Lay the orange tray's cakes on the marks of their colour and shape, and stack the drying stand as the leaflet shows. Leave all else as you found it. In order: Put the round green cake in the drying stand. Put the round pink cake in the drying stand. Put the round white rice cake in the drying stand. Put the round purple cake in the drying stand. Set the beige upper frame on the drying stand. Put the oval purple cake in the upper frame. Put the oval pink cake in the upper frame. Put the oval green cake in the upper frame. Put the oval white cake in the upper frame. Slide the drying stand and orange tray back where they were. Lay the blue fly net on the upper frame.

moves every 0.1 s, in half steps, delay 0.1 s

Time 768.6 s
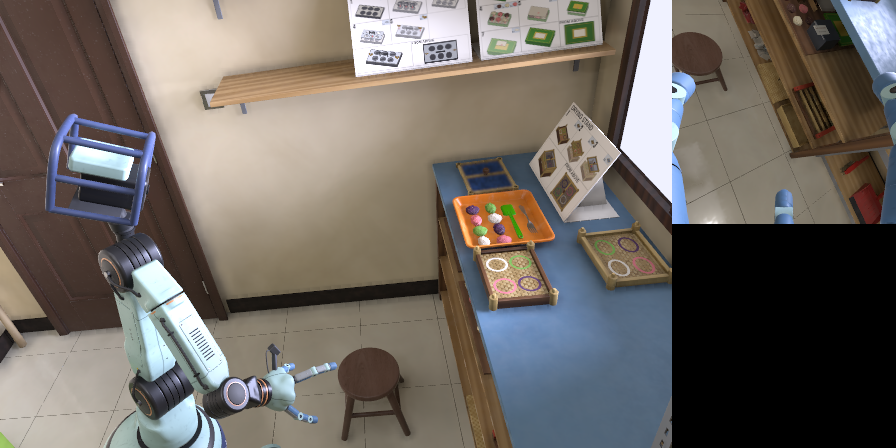C536 R449755445559561553568498427142t500418647i571541647m429541647e369657458

hold
R500496500
R500486500e499486498
R500472500e498472497
R500462500e496460495
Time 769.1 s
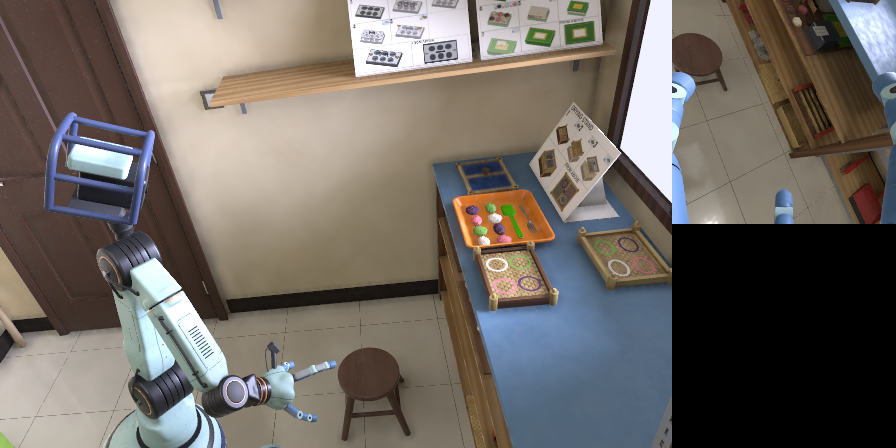C536 R449753445559561553568498427142t500418647i571541647m429541647e368656458

R500454500e492458499
R500446500e490458503
R500450500e493458500
R501458502e498458497
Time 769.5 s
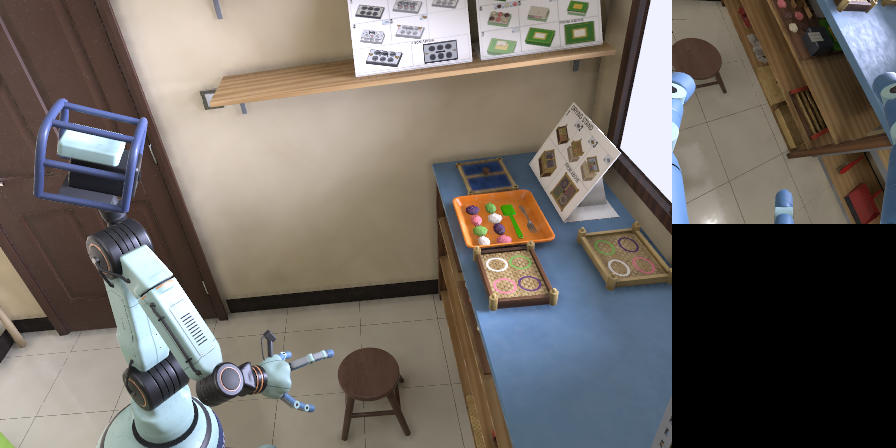C536 R449742445559561553568498427142t500418647i571541647m429541647e367647458

R503462500e500460497
R502458499e499460498
R500454500e497458500
R501456502e499458498
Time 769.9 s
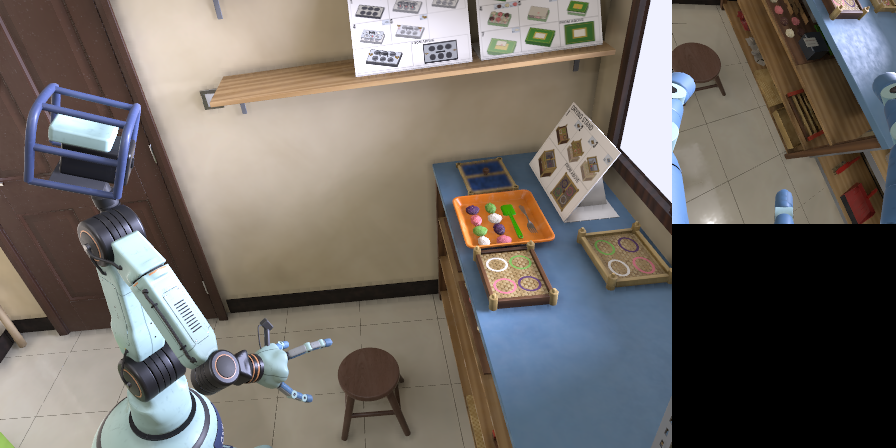C536 R449733445559561553568498427142t500418647i571541647m429541647e366638458

R501458502e500458497
R500458500e502456496
R500458500e504454495
R502462499e505452494
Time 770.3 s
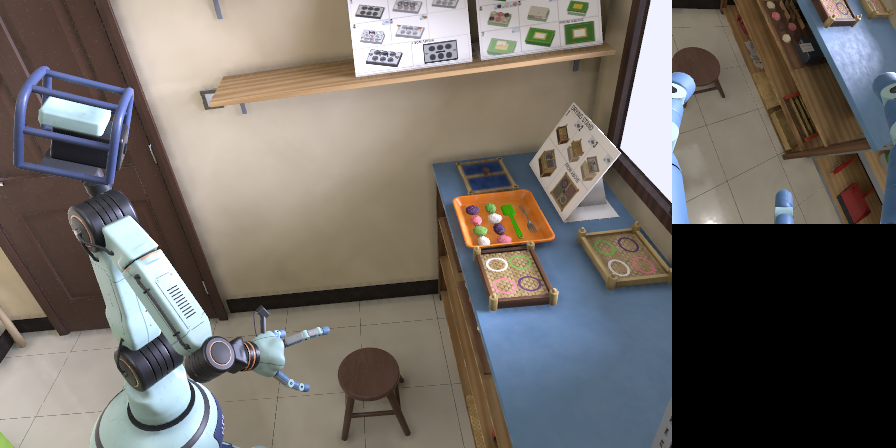C536 R449723445559561553568498427142t500418647i571541647m429541647e366628458

R502468499e509452488
R499480498e512458486
R497492500e508476491
hold
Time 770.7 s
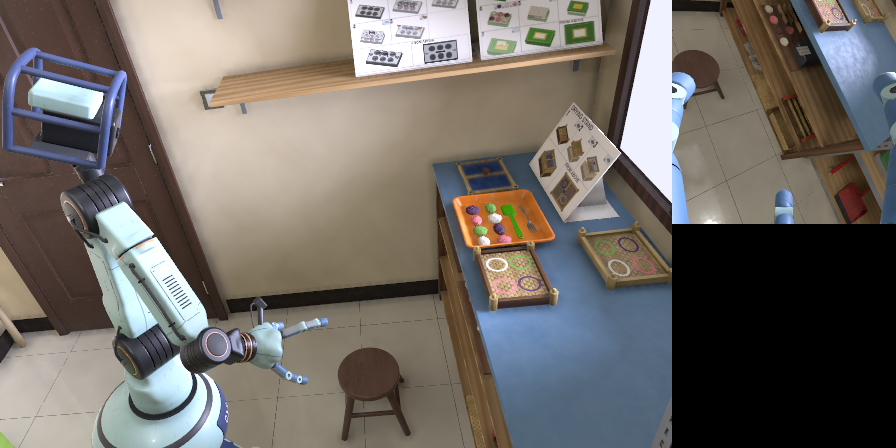C536 R449718445559561553568498427142t500418647i571541647m429541647e367618455

hold
R497496500
hold
hold
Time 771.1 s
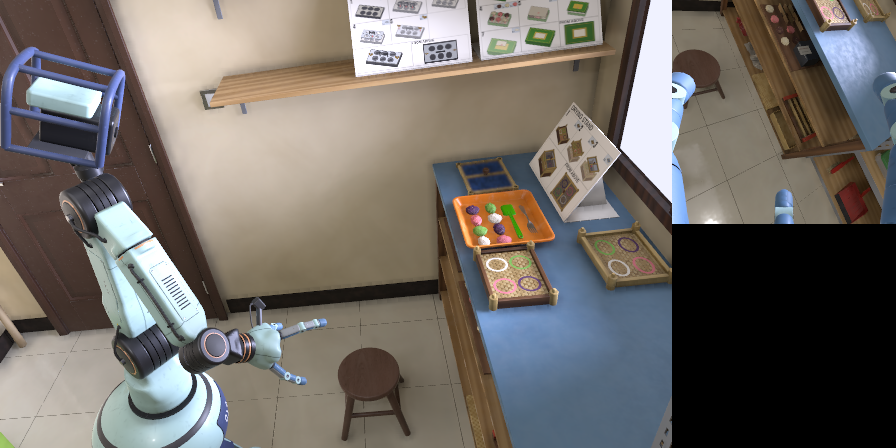C536 R448718445559561553568498427142t500418647i571541647m429541647e368618455

B503499502
B509497506
B517495510
B525492515
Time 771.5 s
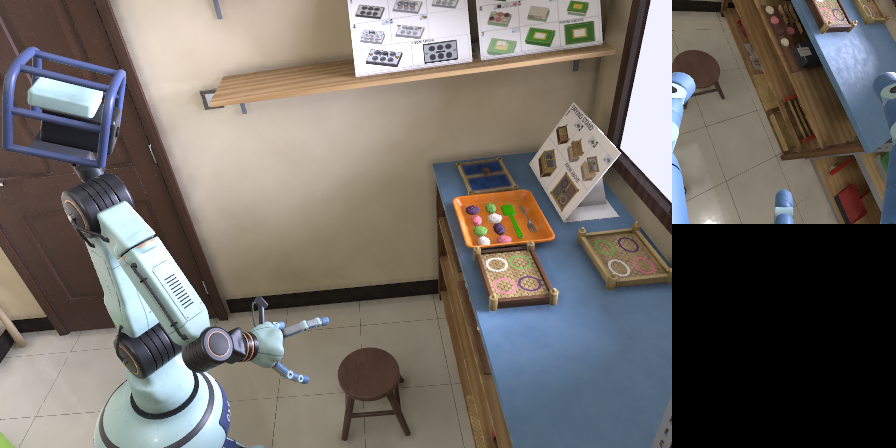C536 R451718446558561553569497428142t500418647i571541647m429541647e369618455

B532490519
B539489523
B544487527
B549486530
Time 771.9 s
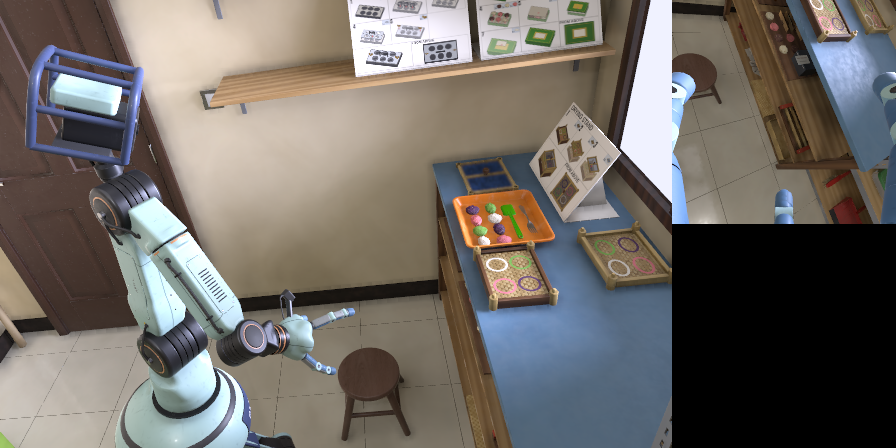C536 R467718451555561557573498432142t500418647i571541647m429541647e383618455

B554484533
B559483536
B563482539
B566482540
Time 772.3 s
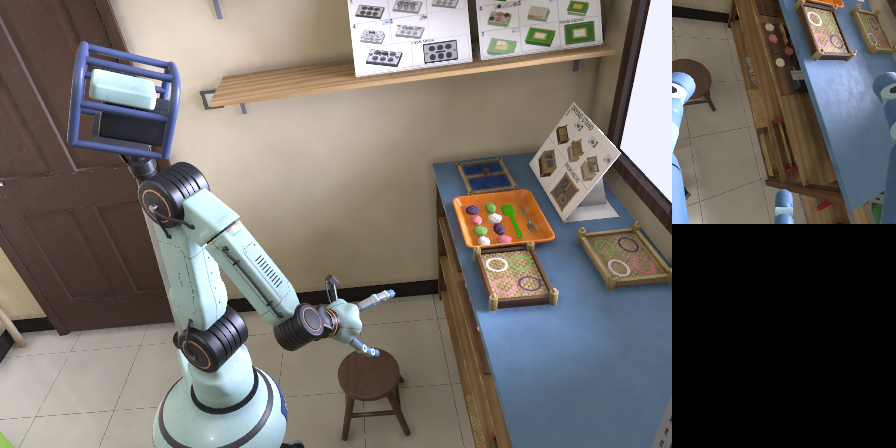C536 R491718461549561562580498440142t500418647i571541647m429541647e406618456

B567481540
B569481542
B570481543
B569481542
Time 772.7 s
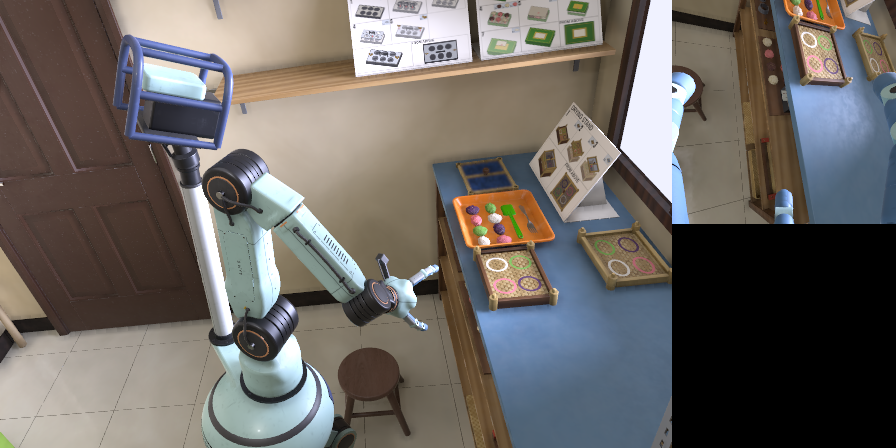C536 R520718477540561568587498450142t500418647i571541647m429541647e436618462

B569480542
B565481540
B563482538
B560483536
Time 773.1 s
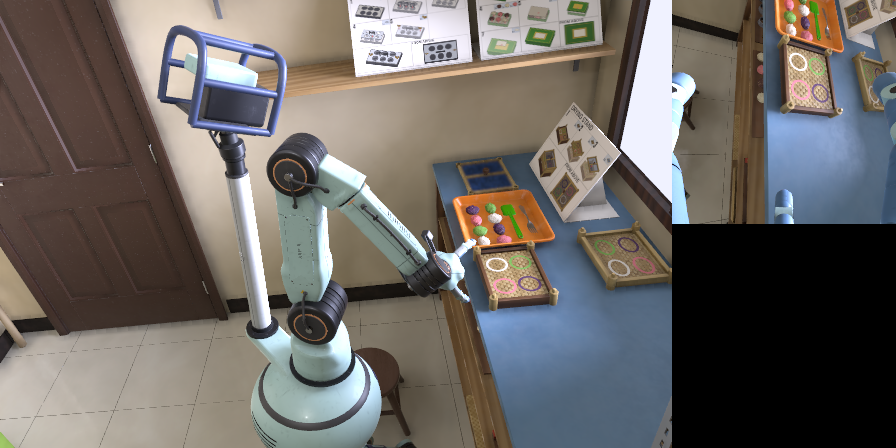C536 R546718496532562572592498461142t500418647i571541647m429541647e464618471

B556484534
B550486531
B545487528
B538489524
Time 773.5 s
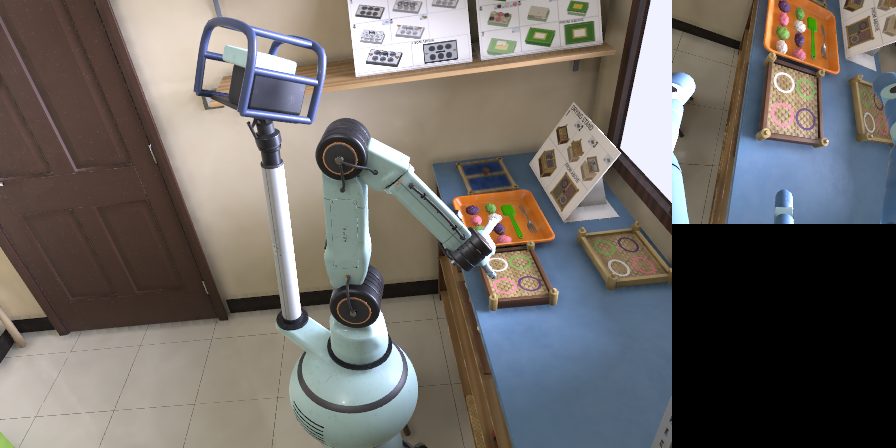C536 R565718514524562575596498471142t500418647i571541647m429541647e487618481

B532490519
B525492515
B518495511
B510497507
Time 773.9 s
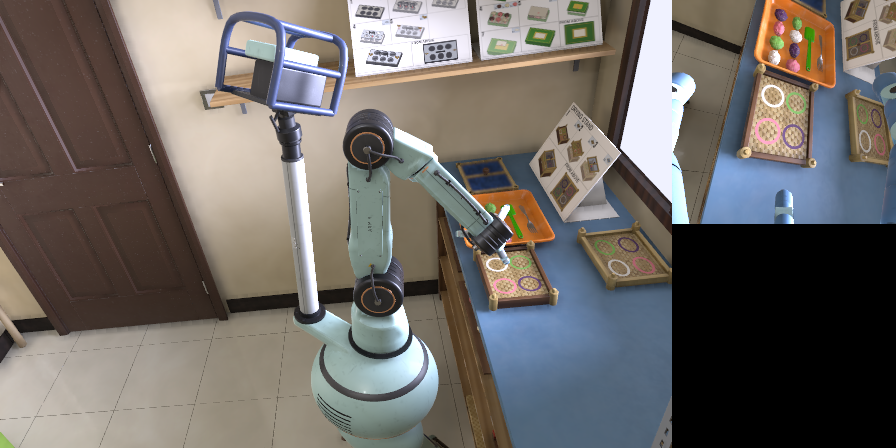C536 R575718525520562576597498476142t500418647i571541647m429541647e500618488

hold
hold
hold
hold
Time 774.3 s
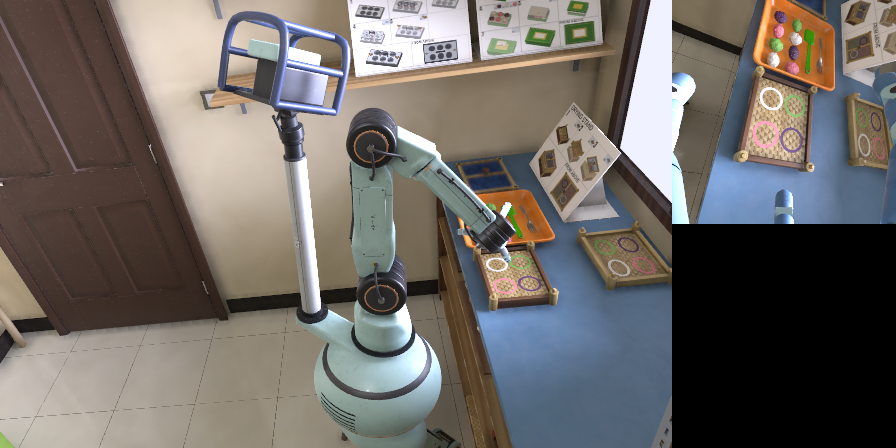C536 R575718526520561576597498477142t500418647i571541647m429541647e502618490

hold
R504512522493498500500t500508500i493496500m507496500
R508524547487496502500t500512500i490494500m510494500
R512536569481494502500t500511500i490494500m510494500
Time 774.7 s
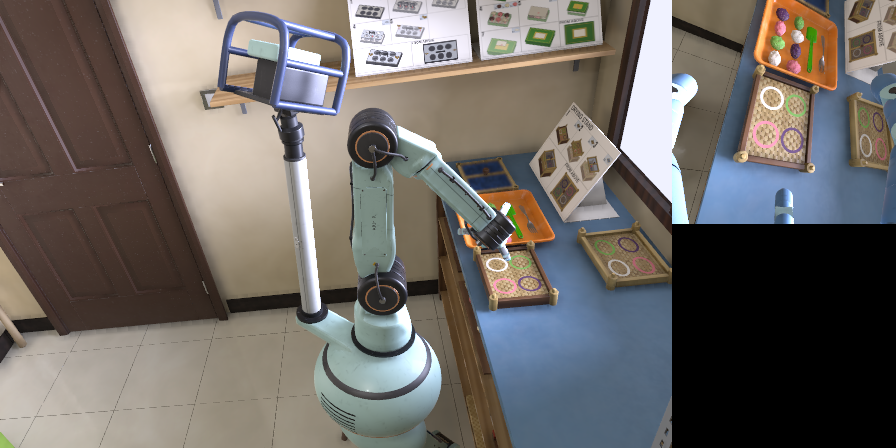C536 R576720529519564574598497478139t500422647i567539647m433539647e503618489

R515544584477494502500t500509499i491495499m509495499
R517548592474492502500t500506500i491495500m509495500
R516548595474492502500t500505500i490495500m510495500
R516550598474492502500t500505500i490494500m510494500
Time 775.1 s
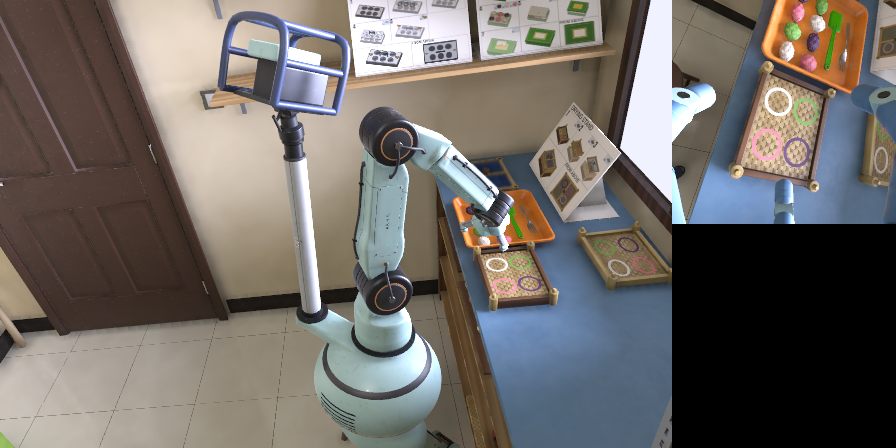C536 R579730547513577563599496484112t500434647i555532647m445532647e511619491

R516550598472492503500t500507500i490494500m510494500
R516552601472492503500t500508500i490494500m510494500
R517552600474492502500t500508500i490494500m510494500
R516552598473492500500t500508500i490494500m510494500
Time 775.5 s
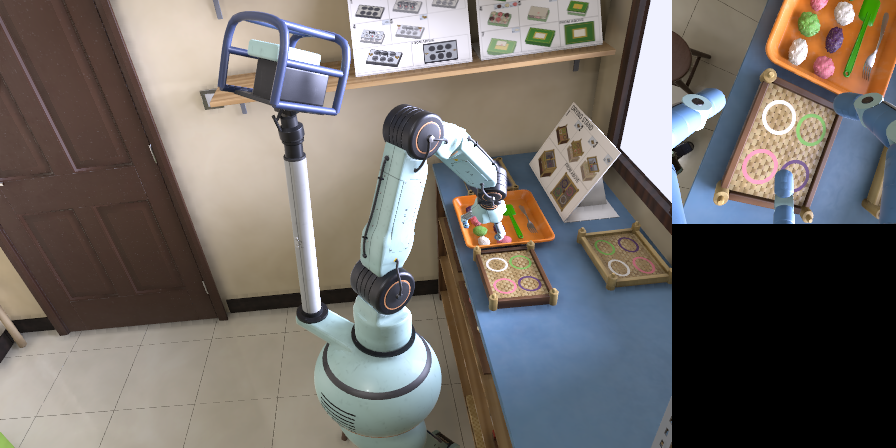C536 R582741567508588546600496491089t500442647i543525647m457525647e525623502

R516550595473492500500t500508500i490494500m510494500
R516550595474492502500t500509500i495497500m505497500
R516552595474492502500t500511500i495497500m505497500
R516554598472492503500t500512500
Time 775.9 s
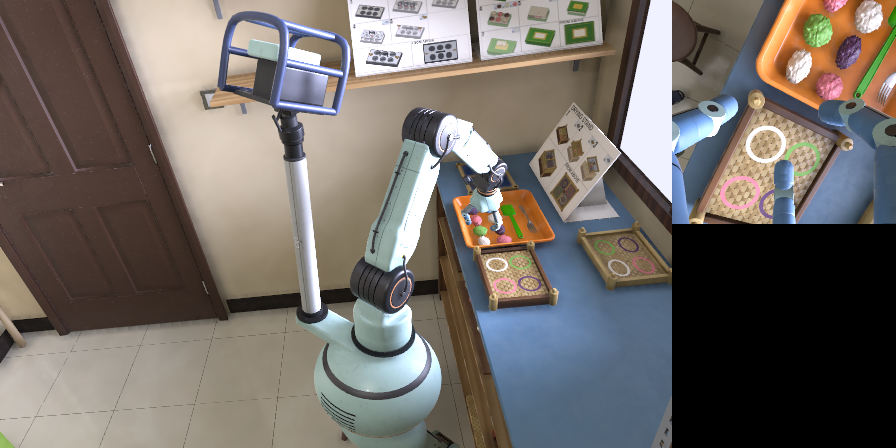C536 R586753587504596527600496499068t500453647i534519647m466519647e536634520

R516552595474492502500t500503500i495497499m505497499
R516556595474492502500t500511497i483491494m517490494
R517560592474492502500t500504499i495497499m505497499
R513562580483496500500t500512498i490494497m510494497
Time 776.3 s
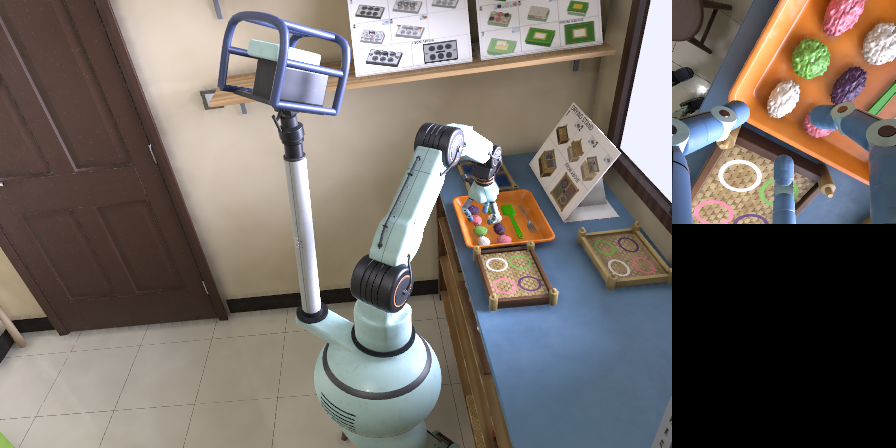C536 R589765607500600506600500506045t500463646i524514644m476514644e544654541

R511562564492498499500t500499502i509505503m491505503
R507548542t500498501
R505536526
R504518515
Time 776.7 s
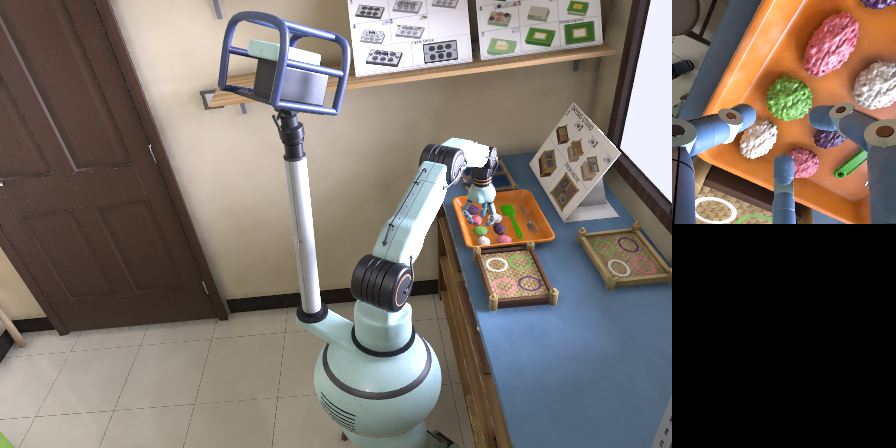C536 R591777619500600499600500507051t500465646i529516646m472516646e548676554

Rt500499500m498501500
hold
hold
hold
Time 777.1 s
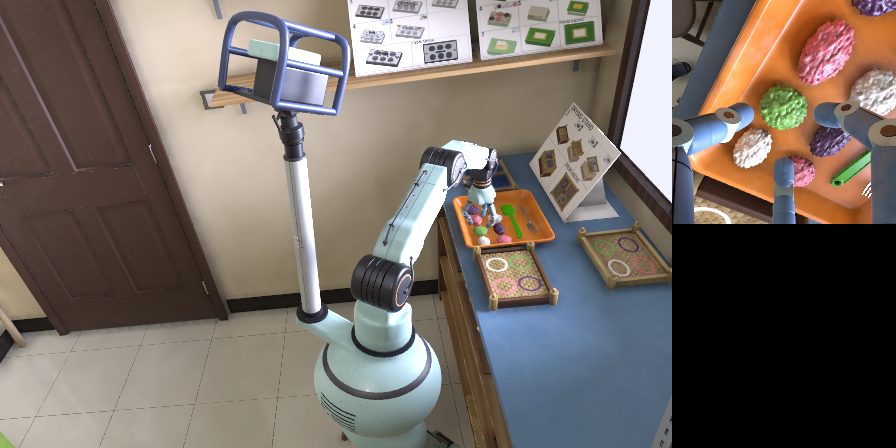C536 R592778621500600500600500507055t500464646i531518647m469518647e548679555

hold
R500504500
R500508500
R500512500
R502512499
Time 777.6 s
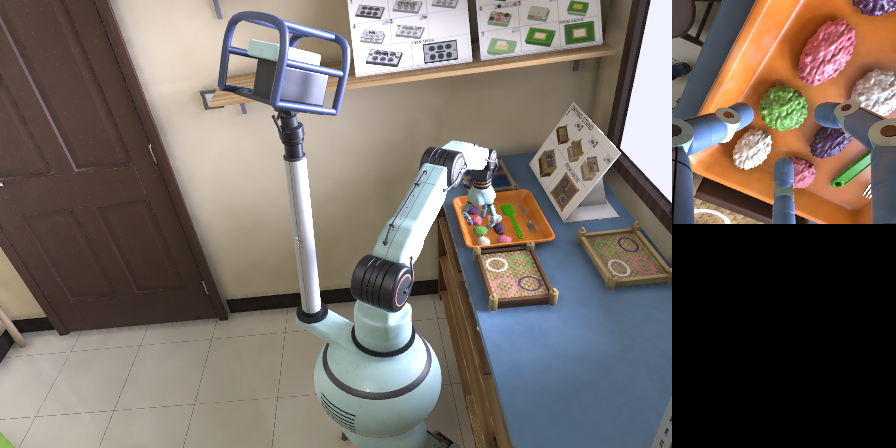C536 R592779621500600500600500507056t500464646i531518647m469518647e548679555

R502512499
R500512500
R500512500
R500512500
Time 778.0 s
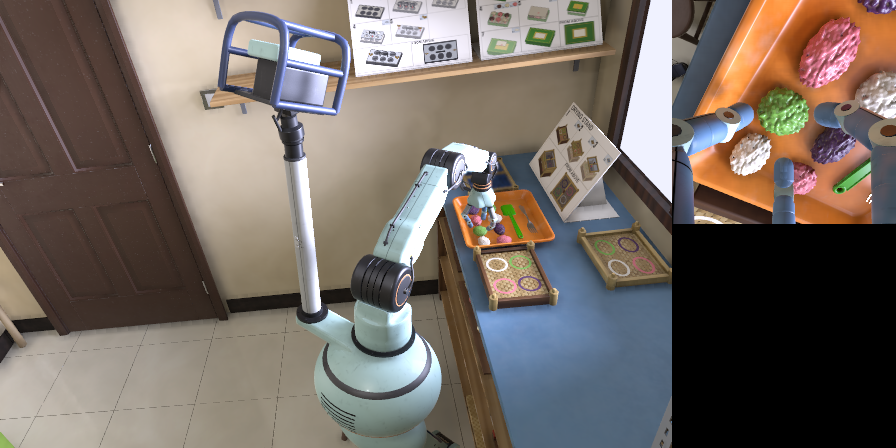C536 R592782620500600500600500507056t500464646i531518647m469518647e549681555

R500510500
R500510500
R500512500
R500512500
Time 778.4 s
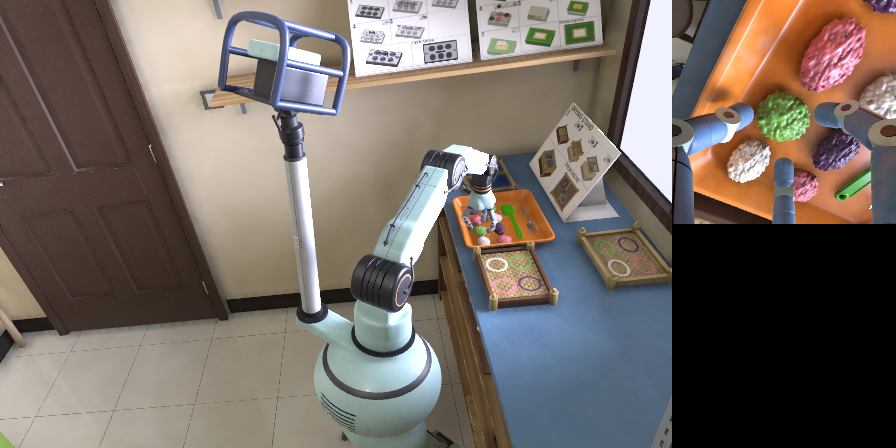C536 R592784620500600500600500507056t500464646i531518647m469518647e549682555

R500512500
R500512500
R500512500
R500510500
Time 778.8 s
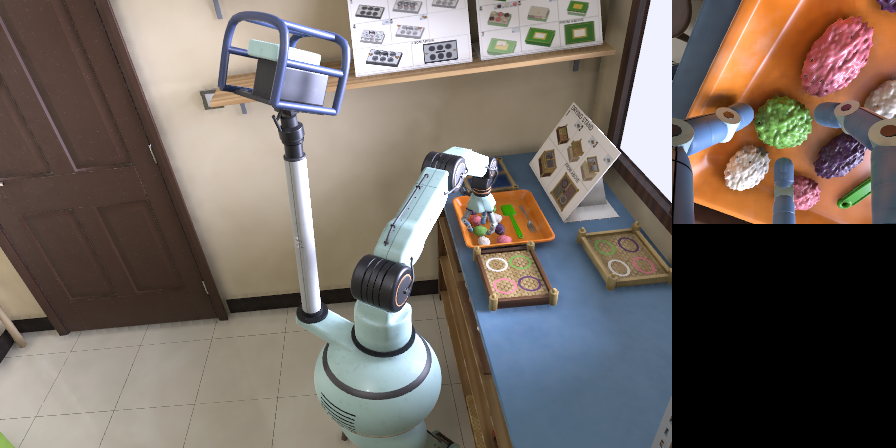C536 R592787620500600500600500507056t500464646i531518647m469518647e549684556

R500510500
R500512500
R500512500
R500500500
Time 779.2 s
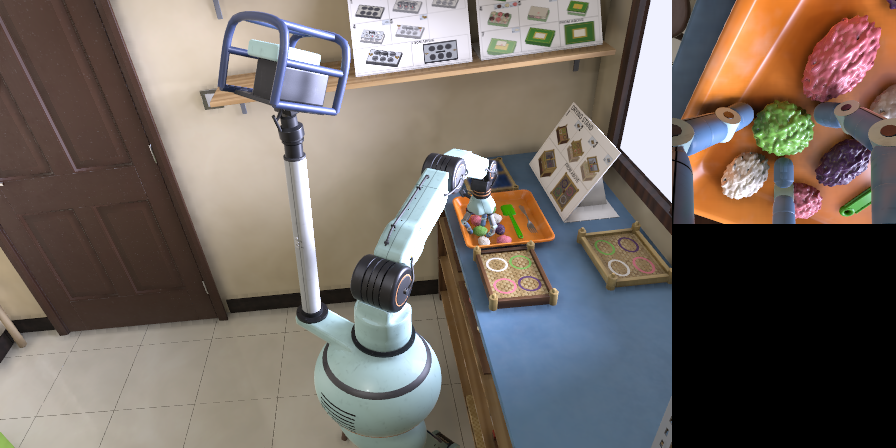C536 R592789620500600500600500507055t500464646i531518647m469518646e549685556

hold
hold
hold
hold
hold
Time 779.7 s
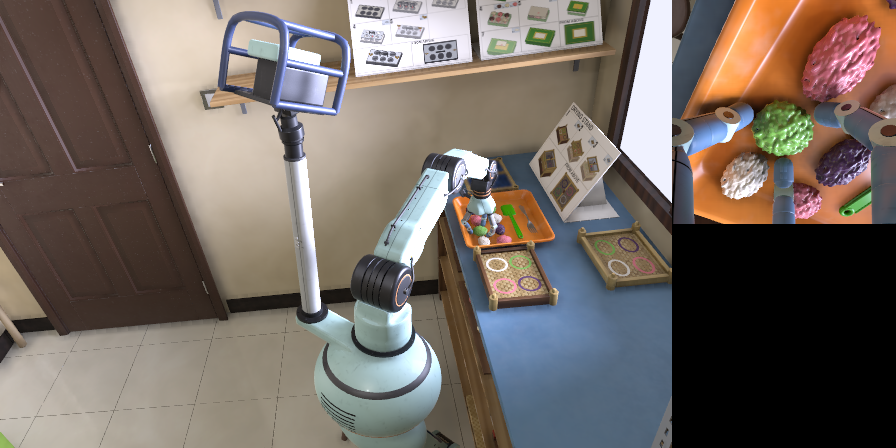C536 R592789620500600500600500507056t500464646i531518647m469518646e549685556

hold
R500498500
Rm501501500
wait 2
Rt500510500i495498500m508495500
hold
Rt500505500i495497500m504497500
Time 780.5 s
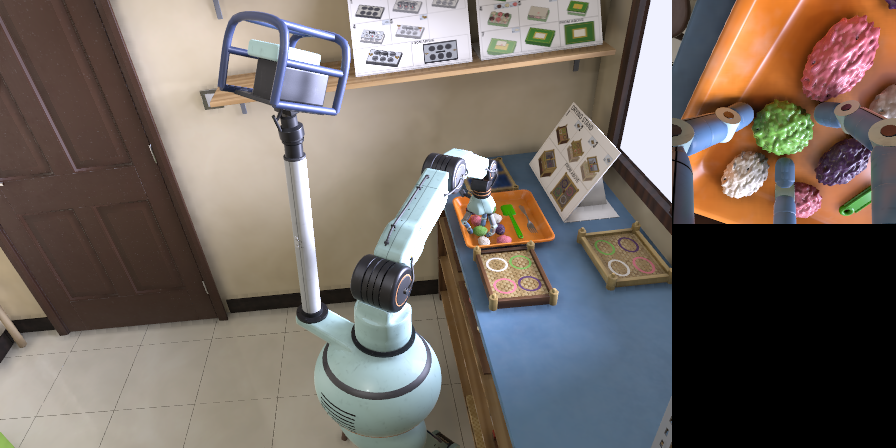C536 R592788620500600500600500507053t500466646i530518647m470518646e549685556

Rt500503500i496497500m503498500
Rt500501500i499499500m501499500
Rt500504499i496498499m504497499
Rt500504499i496498498m505497498
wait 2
Ri497498499m503498499
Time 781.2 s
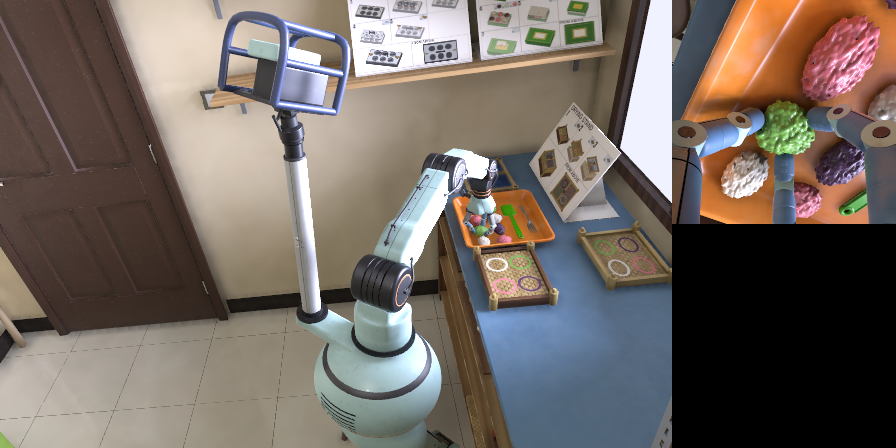C536 R592788620500600500600500507039t500473646i525515646m477514646e549685556

R499490498
R499474498
R500452497
R504436492
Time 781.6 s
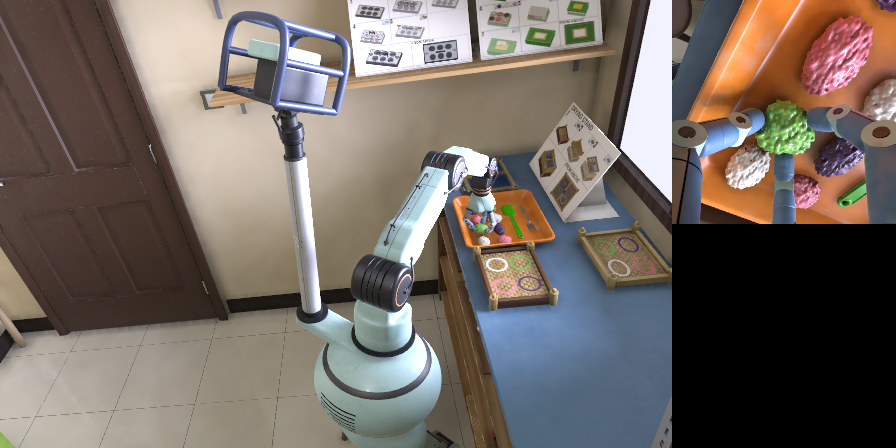C536 R592785620500600500600500507039t500474646i525515646m477513646e549683556

R512430473
R524440442
R532460419
R535482406
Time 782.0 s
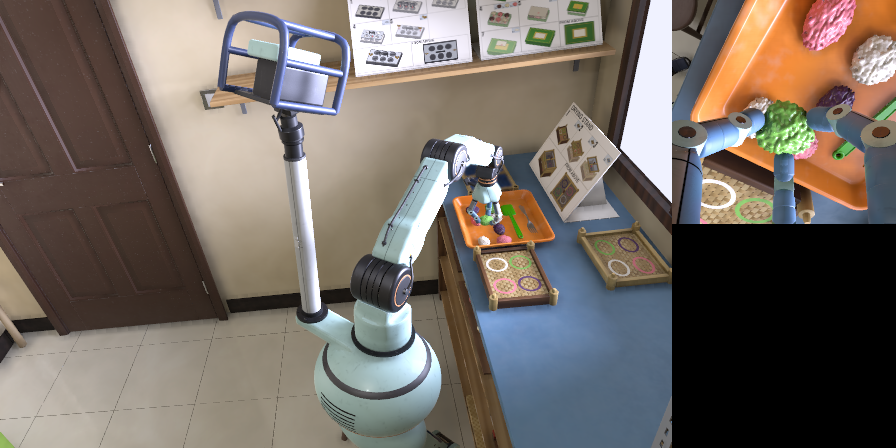C536 R595771612500600501600499507038t500474646i525515646m477513646e549671550

R538496404
R538500404
R538500404498500501500
R538500401
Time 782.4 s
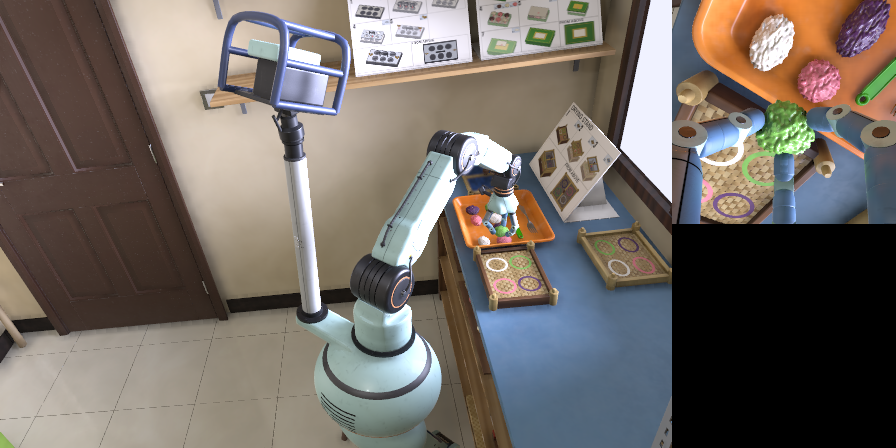C536 R603770591500600501600500507038t500474646i525515646m477513646e552660539

R538504407
R532508419
R524516439
R516524461
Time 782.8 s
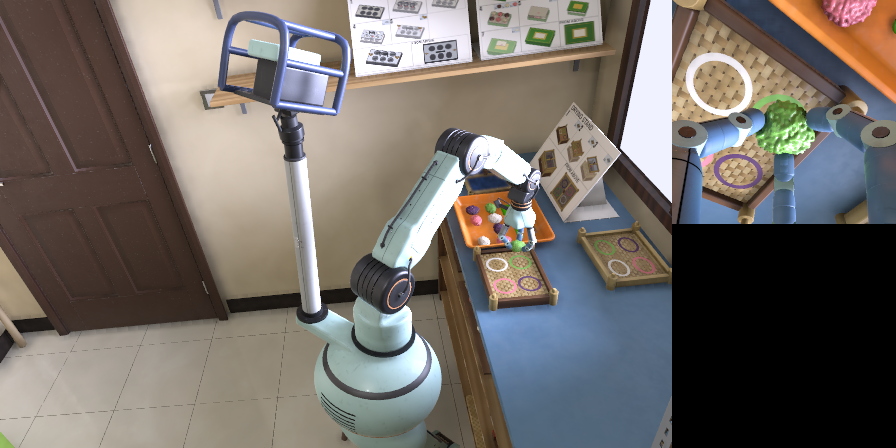C536 R610772572500600500600500507038t500474646i525514646m477513646e556655530

R508522481
R502510493
hold
hold
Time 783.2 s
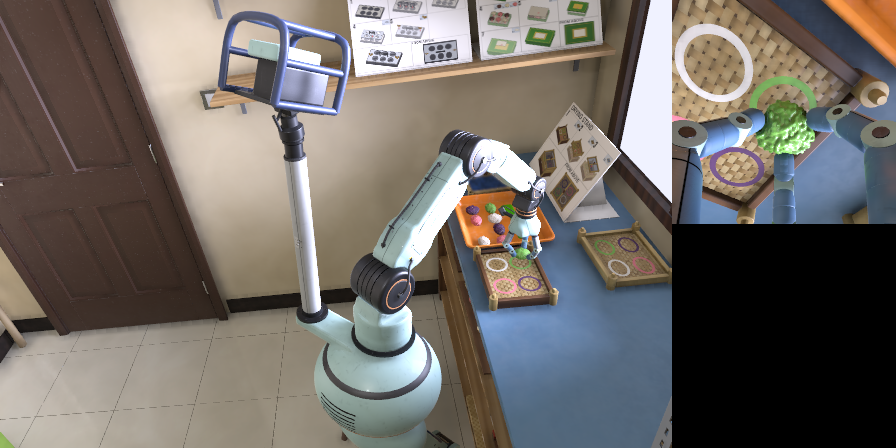C536 R612775568500600500600500507038t500474646i525514646m477513646e559656529

hold
R501514502
R498526501
R497530500
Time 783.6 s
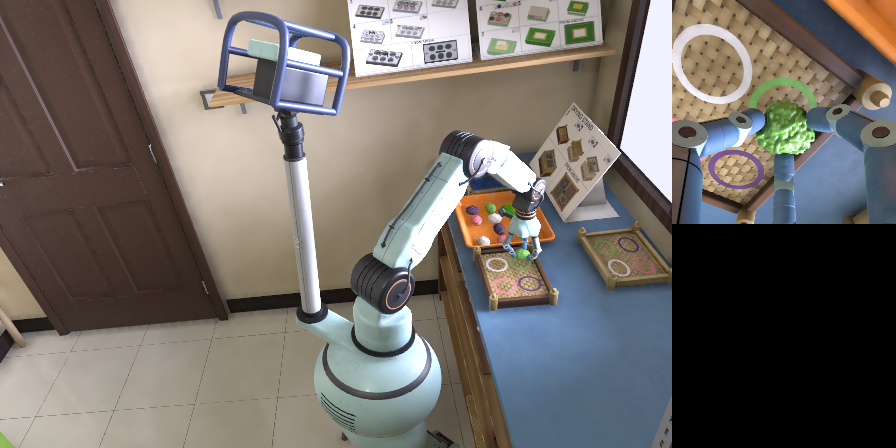C536 R612777568500600500600500507038t500474646i524514646m477513646e559657529

R497526500
R500518500
R500514500
hold
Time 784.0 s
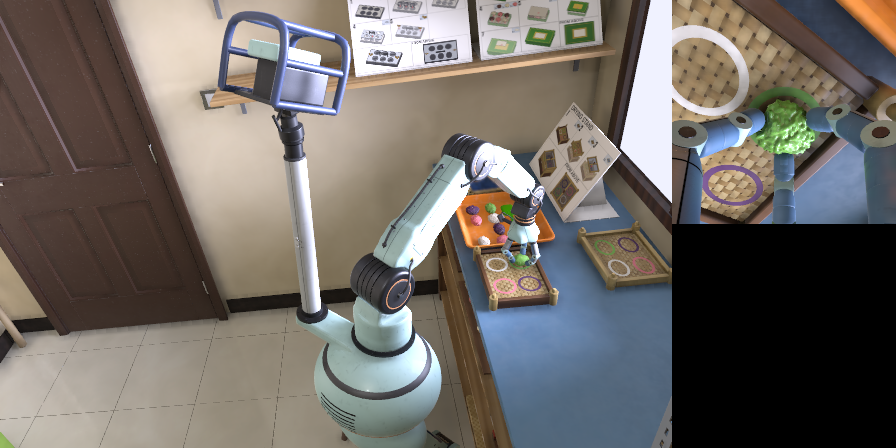C536 R612782568500600500600500507038t500474646i524514646m477513646e560660530

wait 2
Ri498499500
Rt500497500i501501500m498501500
Rt500493500i505502500m494504500
Rt500491500i506503500m493504500
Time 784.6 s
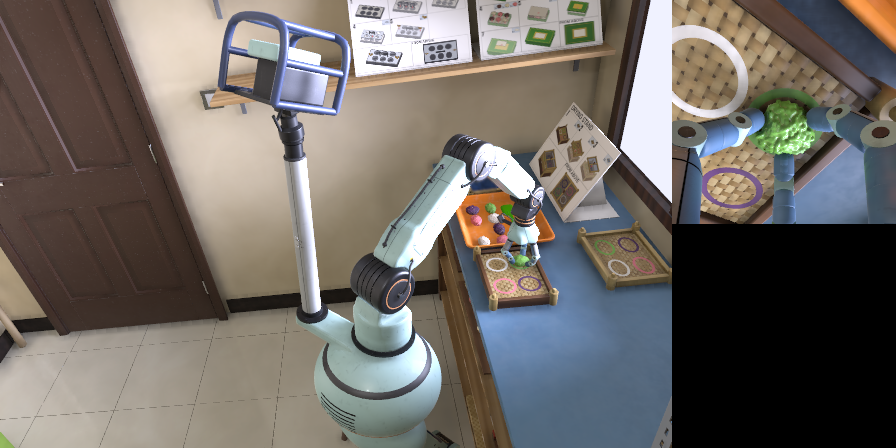C536 R612782568500600500600500507040t500473646i525515646m476514646e561660530

hold
hold
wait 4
R500498500
R500496500
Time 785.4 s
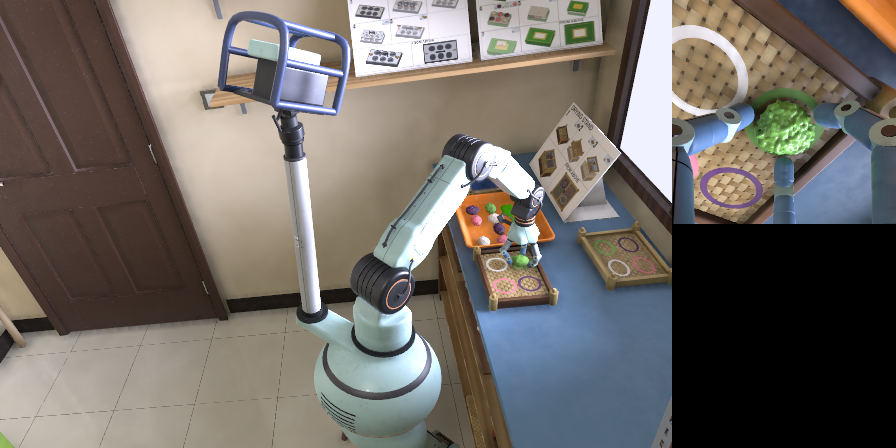C536 R612782568500600500600500507054t500465646i531518646m470517646e561660530

R498484501
R499466506
R500454520500496500500
R498450544500492500500
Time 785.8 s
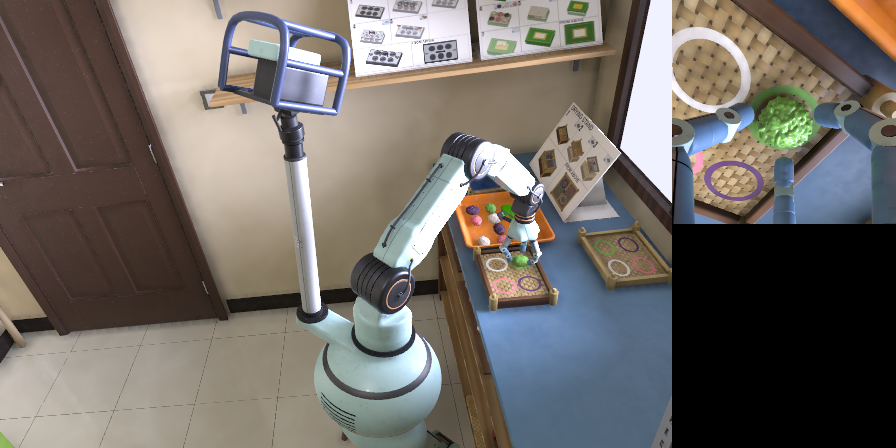C536 R611779569500600500600500507054t500465646i531518646m470517646e559658530

R496460565500486500500
R495478584500480500500
R496496595500476500500
R496506598500474500500
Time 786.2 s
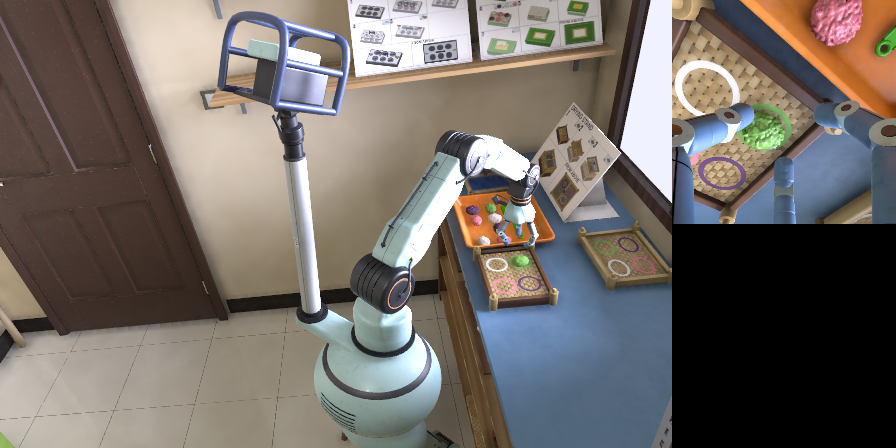C536 R611770581500600500599500517054t500465646i531518646m470517646e557659534

R496518585500478500500
R497534570502486499500
R497542550502494499500
R499538528
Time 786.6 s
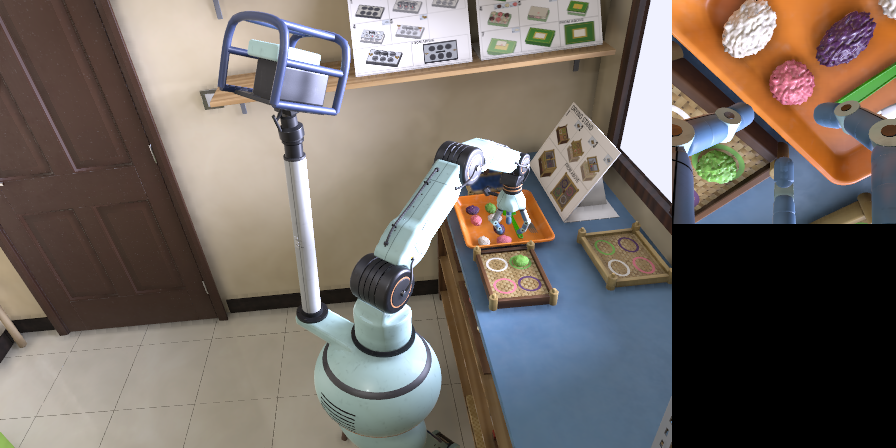C536 R610774600500600499595500532054t500465646i531518646m470517646e557672544

R500526513
R501512504
hold
hold
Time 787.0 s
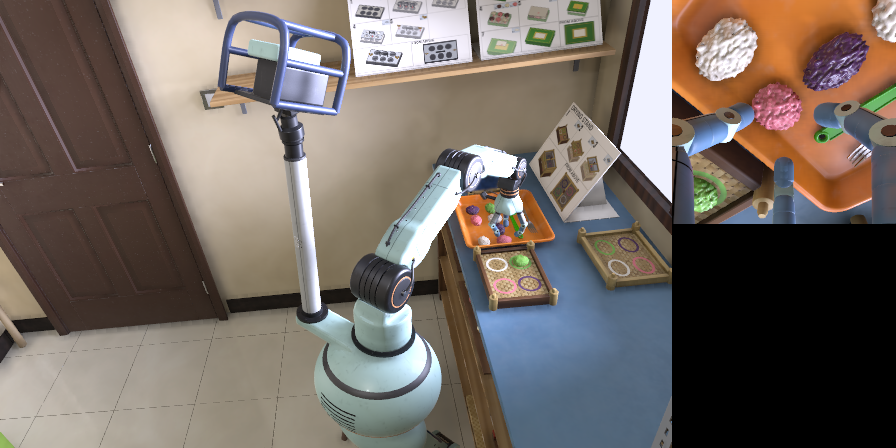C536 R610780604500600500594500533054t500465646i531518646m470517646e558678547

hold
Rt500487500i496498500m505497500
hold
hold
hold
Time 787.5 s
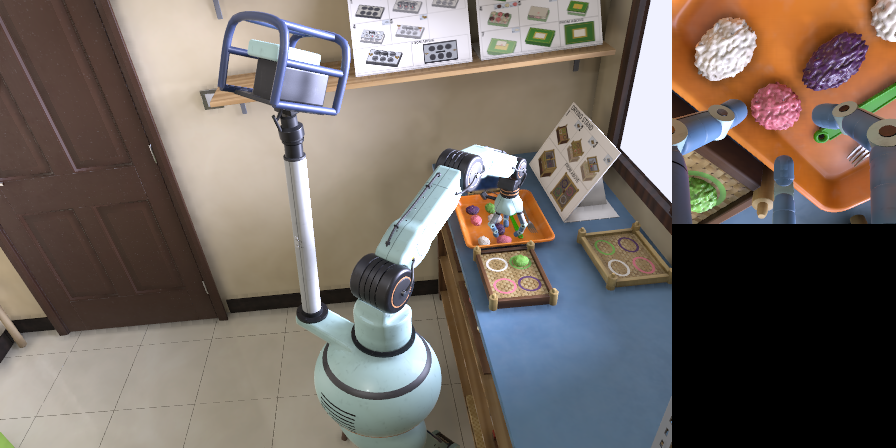C536 R610780604500600500594500533056t500456647i528516646m473516646e558678547

hold
hold
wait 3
R500514500
R503528500
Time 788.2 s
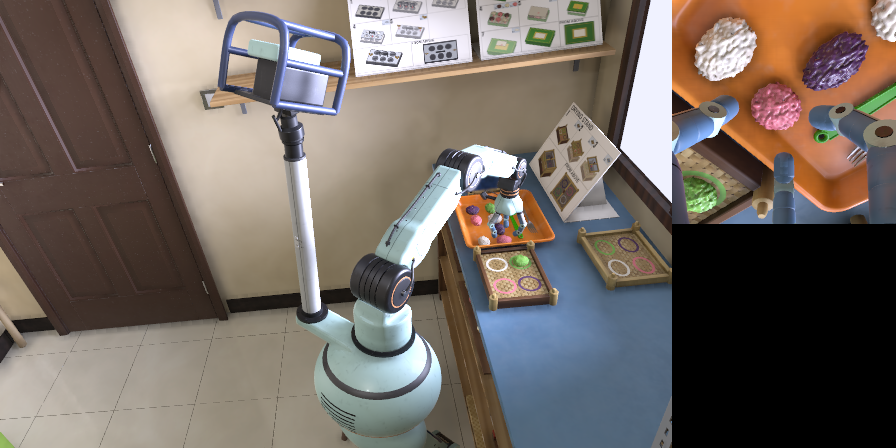C536 R610780604500600500594500533056t500452646i527516646m475514646e558678547

R504534502
R503530500
R500524500
R500516500
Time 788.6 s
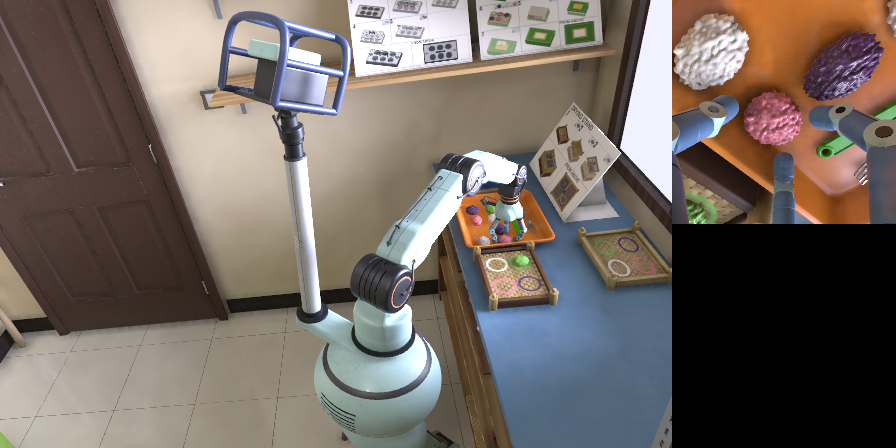C536 R611787604500600500594500533056t500452646i527516646m475514646e559683548

hold
hold
hold
Rt500512500i491494500m509495500
hold
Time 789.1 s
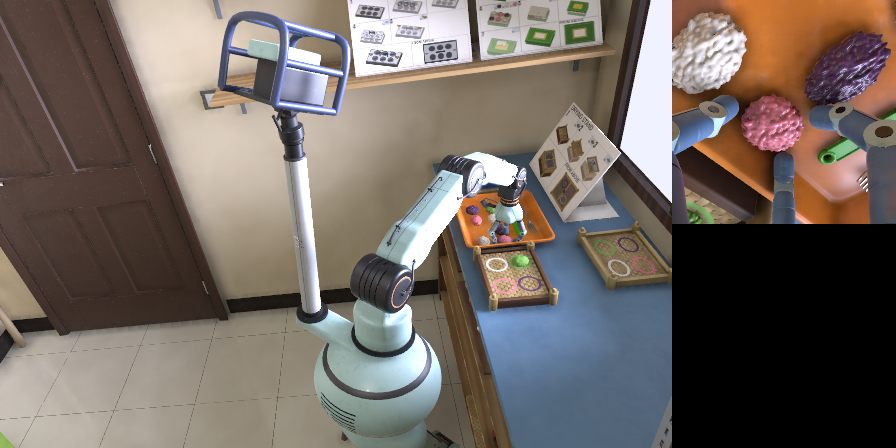C536 R611788604500600500594500533056t500452646i527516646m475514646e559684548

Rt500512500i490494500
Rt500512500i496498500m504498500
Rt500512500i496498500m503498500
Rt500513500
